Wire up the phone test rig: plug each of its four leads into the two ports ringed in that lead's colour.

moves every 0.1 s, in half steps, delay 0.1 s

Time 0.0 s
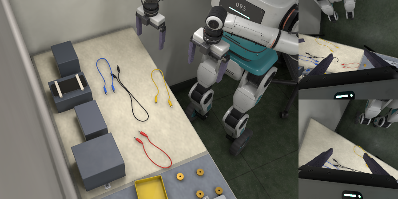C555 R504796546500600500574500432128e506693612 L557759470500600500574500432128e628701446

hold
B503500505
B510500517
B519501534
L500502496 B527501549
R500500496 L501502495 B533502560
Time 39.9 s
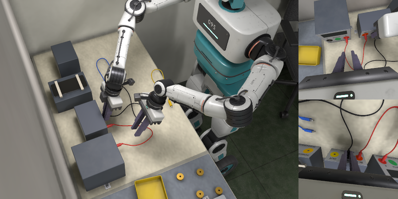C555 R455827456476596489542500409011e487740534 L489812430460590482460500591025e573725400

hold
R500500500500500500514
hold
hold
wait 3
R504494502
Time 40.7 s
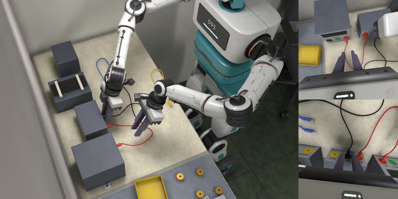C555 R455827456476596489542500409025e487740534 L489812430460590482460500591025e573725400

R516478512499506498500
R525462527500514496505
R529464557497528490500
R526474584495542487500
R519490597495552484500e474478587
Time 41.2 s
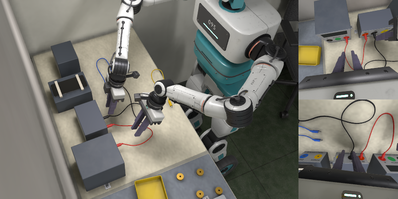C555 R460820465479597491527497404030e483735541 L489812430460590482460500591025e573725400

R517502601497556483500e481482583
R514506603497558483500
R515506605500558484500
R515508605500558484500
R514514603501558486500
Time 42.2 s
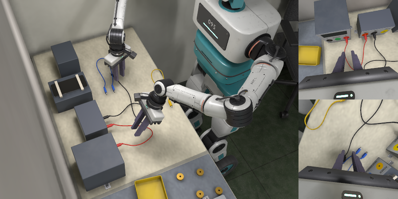C555 R468827515500600499433499426030e479733584 L489812430460590482460500591025e573725400

R500504504502504499500
hold
hold
hold
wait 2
R497518502500496500500
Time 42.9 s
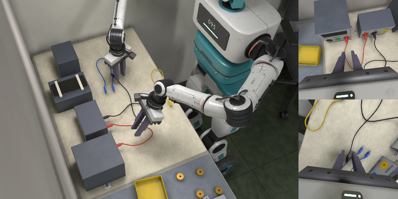C555 R468828516500600500431500428030e479734586 L489812430460590482460500591025e573725400

R496534505500492500500
R493540508500492500500
R490536510498492501500
R484524516
R478510522
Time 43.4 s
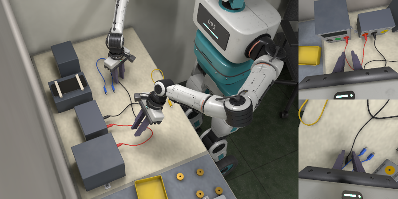C555 R466836518500600500435500424030e480738585 L489812430460590482460500591025e573725400

R475502524
R475500524
R475500524e501496506
R474502522
R474502520
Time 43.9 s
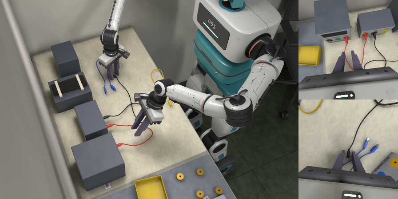C555 R459837525500600500435500424030e480738590 L489812430460590482460500591025e573725400

R481502518
R487498510
hold
R500500500
hold
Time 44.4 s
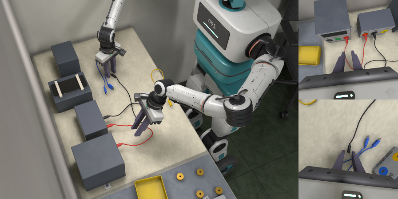C555 R456837528500600500435500424030e481738591 L489812430460590482460500591025e572725400

hold
hold
hold
hold
hold
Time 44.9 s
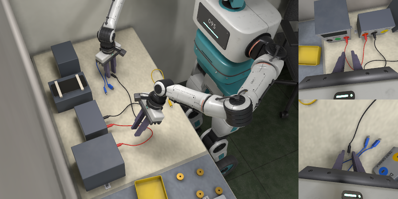C555 R456837528500600500435500424030e481738591 L489812430460590482460500591025e572725400

R500500500500500500470
hold
hold
hold
hold
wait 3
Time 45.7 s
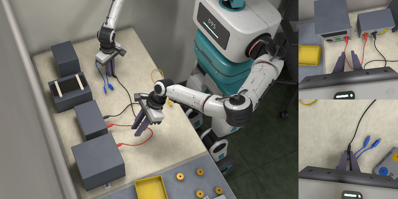C555 R456837528500600500435500424011e481738591 L489812430460590482460500591025e572725400

R501474497499496498500 L501498506496514500511
R502446492498488497500 L504496514491530501500
R509426476491474492500 L505494520487544501500
R517420458483460487500 L505492525484554500500
R522428443479452484500 L504492528484558500500e511484496
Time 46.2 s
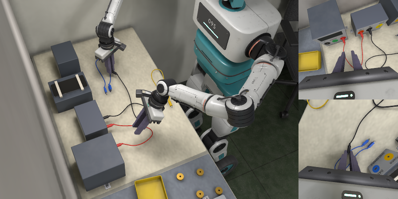C555 R457827525503600496444499417011e482735593 L490812433456589485479506598025e574724399

R527446431478448485500 L505494529484558500500e511484496
R533470421472446488500 L504494528480558502500e510484497
R536488414469448490500 L504492528480558505500e511488496
R536496410469448490500 L504492528481558507500e511486498
R537498409468448493500 L505494529479556508500e507482500
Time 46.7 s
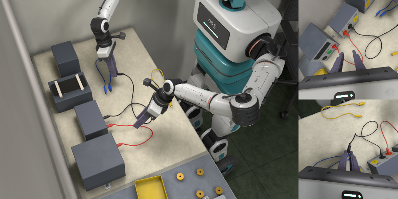C555 R464815506521595479487481403011e480735588 L491809441449586496533524592036e577720398

R537498409465450495500 L505494529477556509500
R537498409463452496500 L505492529477556509500
R537500409461452500500e499534447 L506492527477554511500
R537500409459454501500e504534447 L505492525476552514500e512506493
R535498413457458502500e507540445 L506494527475552512500e510510494
